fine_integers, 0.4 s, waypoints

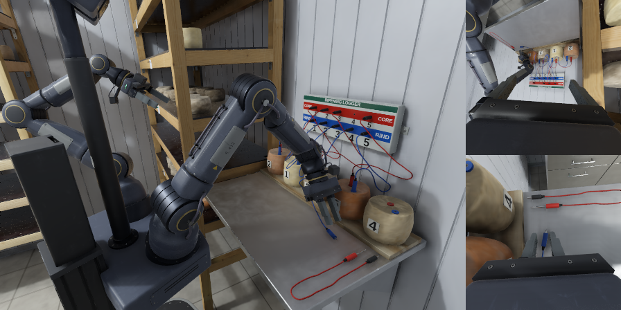R 430 -474 942, -19 -53 -83, -94 35 -1, 26. L 230 103 1292, 52 -63 -58, 77 64 0, 110. Base. Camera -213 -681 1404, 67 65 -36, 68 -73 -5
42978,-47364,94187,14917,-21520,4687,2552,23031,10306,129218,9426,20195,-4940,11000,0,0,0

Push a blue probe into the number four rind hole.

42964,-47299,93224,14987,-21394,4671,2552,23025,10296,129217,9427,20194,-4942,11000,-11,5,-1
